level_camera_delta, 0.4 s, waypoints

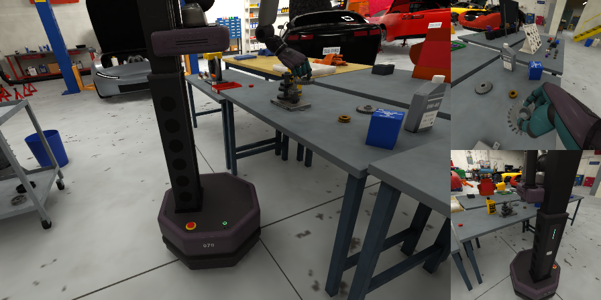R 310 212 1001, 45 86 24, 47 0 -88, 14, tips 14 27 124, 15 68 125, 7 45 63, -10 43 56, -22 42 51. Base. Camera 1059, -3 47 88, 100 7 0

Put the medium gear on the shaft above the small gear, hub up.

R500452595500462500486t504523493i503477492m500500500r500501500l501499500
